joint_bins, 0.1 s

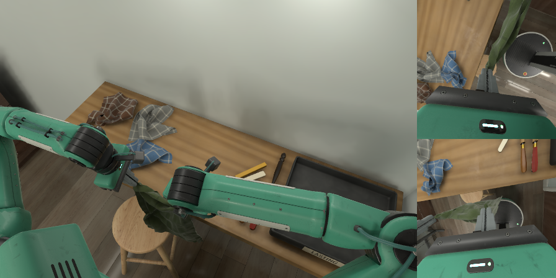R joints 120 26 -93 129 -77 74 -77, 389 -6 218, 21 18 -96, 2 -98 -18, 2. L joints 99 54 -70 140 103 -92 10, 381 167 215, 21 -18 -96, -96 -22 -17, 2. Torso joints 580. Base. Camera 133 -191 927, 53 26 -80, 44 -90 0

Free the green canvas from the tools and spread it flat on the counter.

128 128 128 128 128 128 128 0 128 128 128 128 128 128 128 0 128 128 128 128
